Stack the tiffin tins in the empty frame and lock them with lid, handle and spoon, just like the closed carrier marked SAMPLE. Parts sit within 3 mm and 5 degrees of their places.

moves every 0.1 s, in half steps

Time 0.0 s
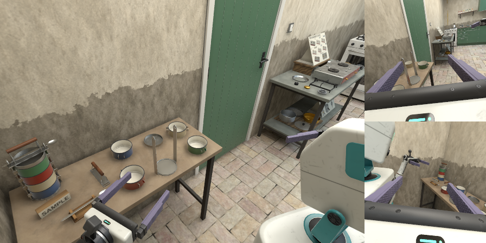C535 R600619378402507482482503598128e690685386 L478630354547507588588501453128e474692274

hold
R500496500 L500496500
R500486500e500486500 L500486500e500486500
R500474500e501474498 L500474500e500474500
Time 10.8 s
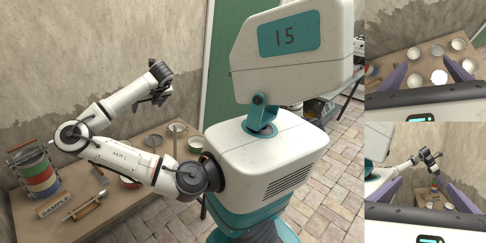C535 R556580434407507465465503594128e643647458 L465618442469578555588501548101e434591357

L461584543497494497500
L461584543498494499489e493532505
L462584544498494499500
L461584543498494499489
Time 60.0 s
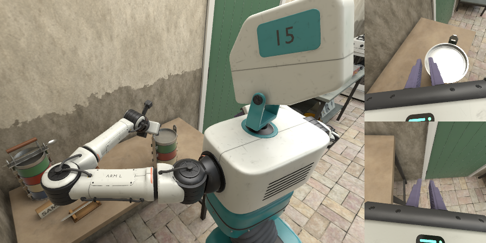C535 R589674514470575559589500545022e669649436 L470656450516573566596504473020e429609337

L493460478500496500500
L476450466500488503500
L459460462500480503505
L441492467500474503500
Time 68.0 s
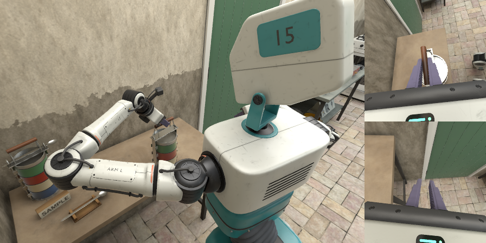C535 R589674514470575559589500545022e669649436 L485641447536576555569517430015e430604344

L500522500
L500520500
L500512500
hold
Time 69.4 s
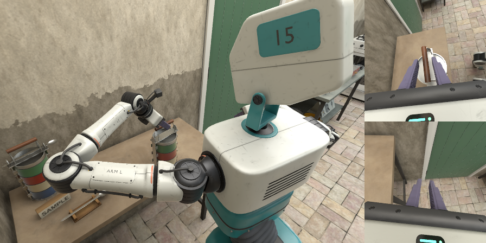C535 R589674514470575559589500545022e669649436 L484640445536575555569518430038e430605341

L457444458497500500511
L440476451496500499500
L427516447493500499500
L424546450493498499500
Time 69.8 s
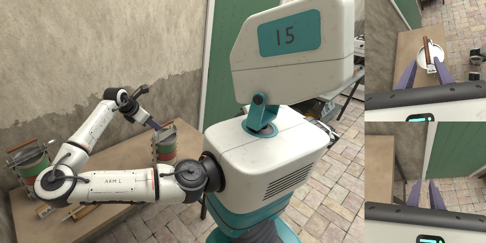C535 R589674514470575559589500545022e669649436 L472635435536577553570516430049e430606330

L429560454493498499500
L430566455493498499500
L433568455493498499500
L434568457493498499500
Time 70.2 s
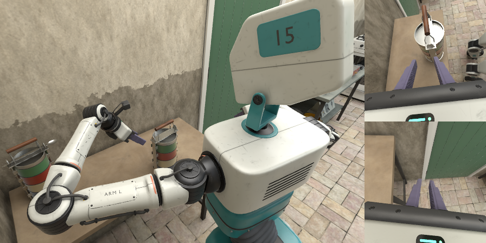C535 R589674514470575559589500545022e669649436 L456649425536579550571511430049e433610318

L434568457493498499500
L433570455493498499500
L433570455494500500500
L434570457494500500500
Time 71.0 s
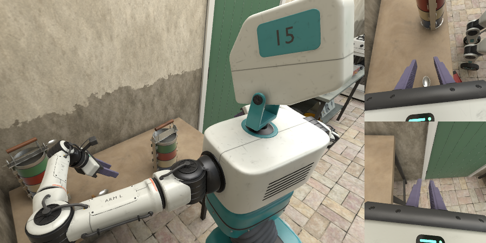C535 R589674514470575559589500545022e669649436 L428679406537582543572504431049e436612310

L436568458493498499500
L444568464493498499500
L454566474494500500500
L478558489
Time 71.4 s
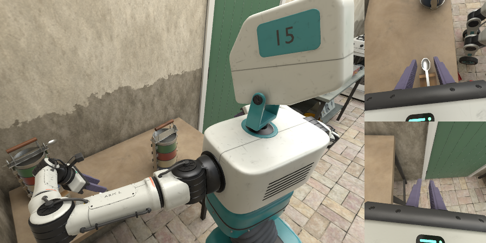C535 R589674514470575559589500545022e669649436 L415693398538583540572500431049e434614315

L499546502
L505526504
hold
hold
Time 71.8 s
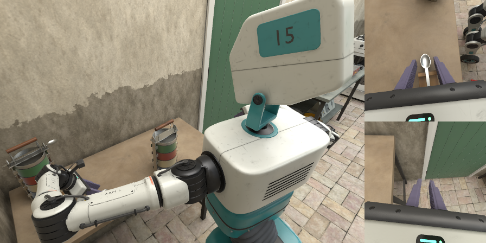C535 R589674514470575559589500545022e669649436 L415700398538584540572500431049e433615317

hold
hold
L503514505
L508528509
L511532509
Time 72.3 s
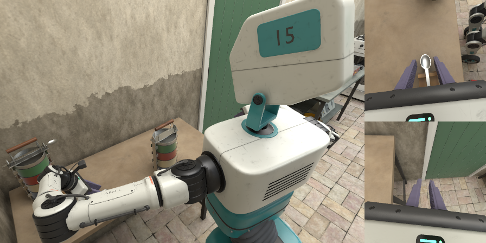C535 R589674514470575559589500545022e669649436 L416703399538584540572500431049e433616318

L508524507
L503514503
hold
hold
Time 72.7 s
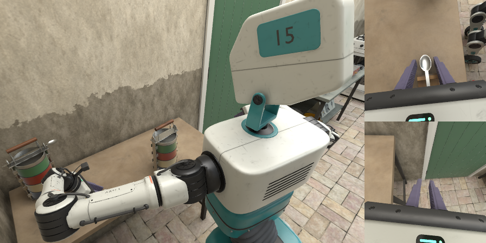C535 R589674514470575559589500545022e669649436 L417706400538584540572500431049e433617319

L501500498499500502460
L501500498499500502460
L500500500500500500460
hold
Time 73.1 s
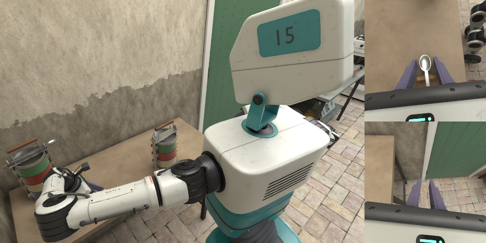C535 R589674514470575559589500545022e669649436 L417706400537584539572500431036e433617319

L500500500500500500464
hold
hold
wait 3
L500476500
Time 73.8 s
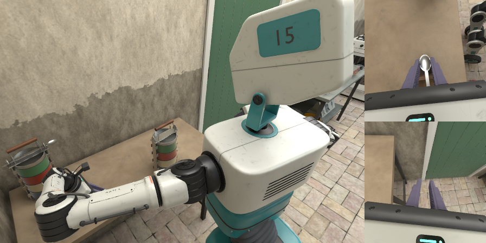C535 R589674514470575559589500545022e669649436 L417706400537584539572500431028e433617319

L502450501
L506424511
L516412522
L530416539
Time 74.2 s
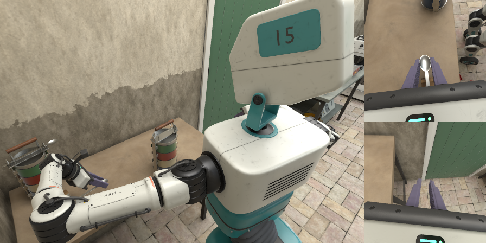C535 R589674514470575559589500545022e669649436 L419689403537584539573501431028e434614315

L543426558
L550432567
L552434569
L552434569
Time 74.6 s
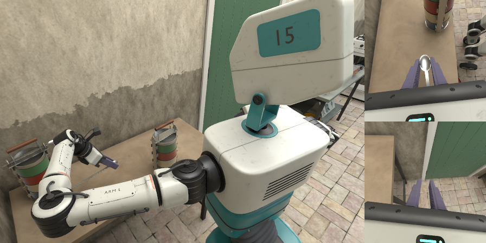C535 R589674514470575559589500545022e669649436 L430674418537584539572500431028e432613320

L551434570
L549436569501502498500
Re500500500 L550436567e491484556
L552434569
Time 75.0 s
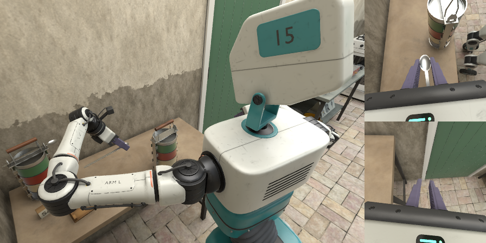C535 R589674514470575559589500545022e669649436 L441660433538584539572500430028e430612331

L552432569
L549436569
L549436569
L550434567
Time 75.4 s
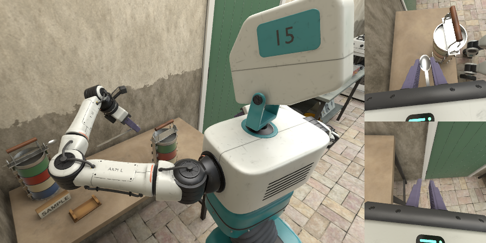C535 R589674514470575559589500545022e669649436 L452645448538584539572500430028e430607346

L552434569
L552434569
L549434569
L549434569e530458576
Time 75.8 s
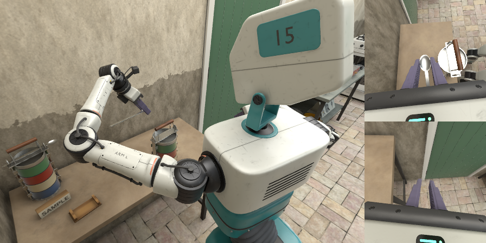C535 R589674514470575559589500545022e669649436 L462633461538584539572500430028e433601364

L552436569e537454574
L552436569
L550436567503500500500
L552436569
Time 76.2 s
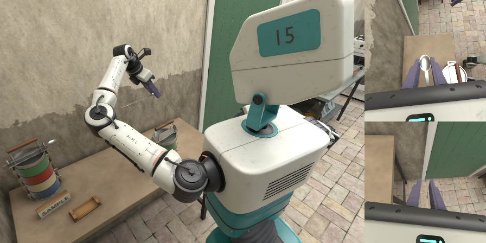C535 R589674514470575559589500545022e669649436 L474617477539584539571500430028e443591380

L555440568
L566454567502500501500
L574472564
L582502552502500501500
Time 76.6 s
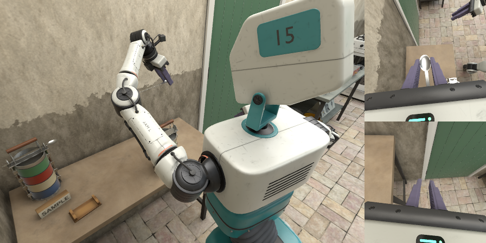C535 R589674514470575559589500545022e669649436 L489608491538584539571500430028e459584396

L585532539
L583558524
L577572511501502498500
L571578503
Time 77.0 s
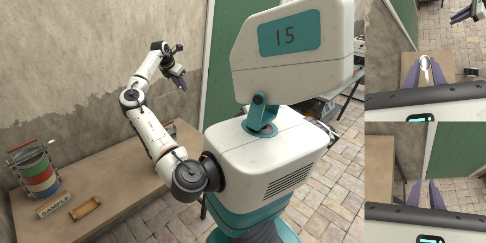C535 R589674514470575559589500545022e669649436 L507622496538584539571501429028e463588401

L570580502
L568580501
L569580499
L571580500
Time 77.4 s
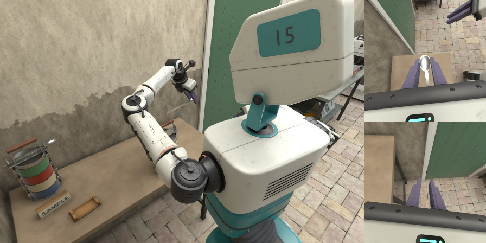C535 R589674514470575559589500545022e669649436 L522639496539584539571500429028e463596403

L569580499500502500500e520524520
L559574496
L546566490
L514540481
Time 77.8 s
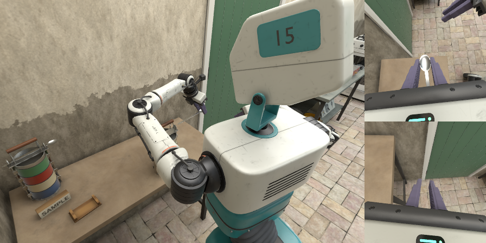C535 R589674514470575559589500545022e669649436 L534655495539584538570500428028e466601406

L487516473
L481502479
hold
L500500500
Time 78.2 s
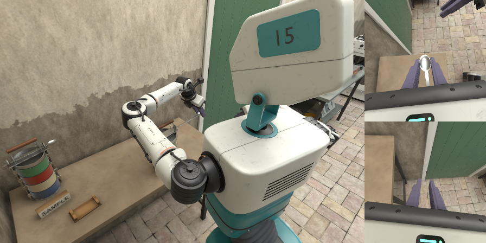C535 R589674514470575559589500545022e669649436 L531655491539584539570500429028e462602404

hold
hold
L498500499499500502500
L497500497
hold
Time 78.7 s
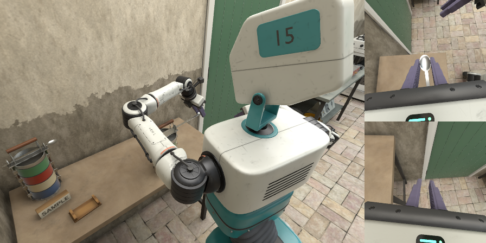C535 R589674514470575559589500545022e669649436 L531655491538584538570500429028e462602404

hold
hold
L497500497
L492500493
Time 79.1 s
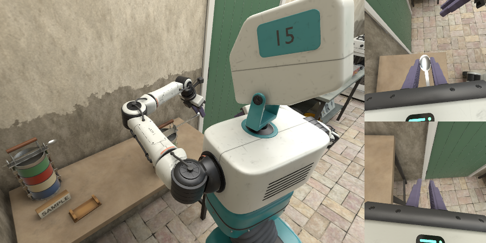C535 R589674514470575559589500545022e669649436 L530655491538584538570500429028e462602404

L491500492
L491500492
hold
hold
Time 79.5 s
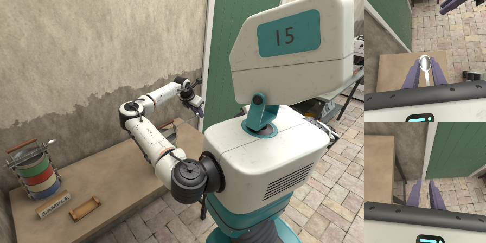C535 R589674514470575559589500545022e669649436 L529655490538584538570500429028e460602402

hold
L491500492
L480500480
L465498467
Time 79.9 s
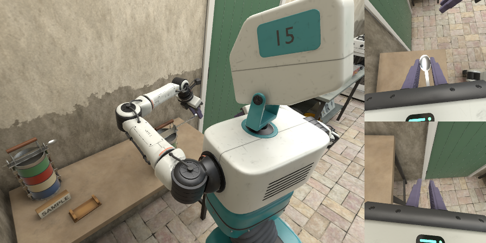C535 R589674514470575559589500545022e669649436 L526655487538584538570501429028e458602400

L457500458
L453500454
L453500454
L453500454
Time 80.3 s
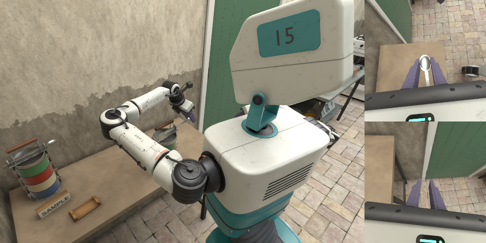C535 R589674514470575559589500545022e669649436 L516655477538584539570501429028e448602391

L453500454
L457500458
L466500466
L480502480
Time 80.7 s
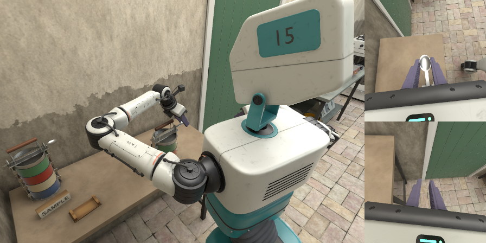C535 R589674514470575559589500545022e669649436 L507655468538584538570501429028e440603380

hold
hold
hold
L494498495
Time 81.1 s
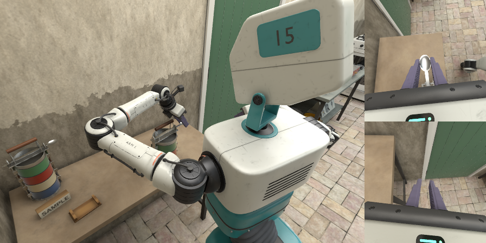C535 R589674514470575559589500545022e669649436 L507655468538584538570500429028e440603380

L486500488
L485500484e490494481
L485500484
L485500484
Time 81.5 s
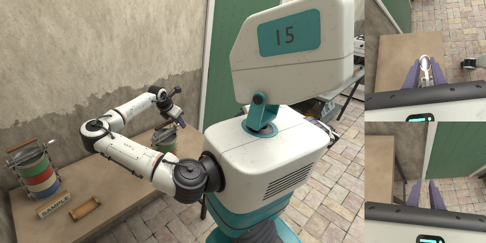C535 R589674514470575559589500545022e669649436 L504655465538584538570501429028e438603376

L486502485
hold
L498500499
hold
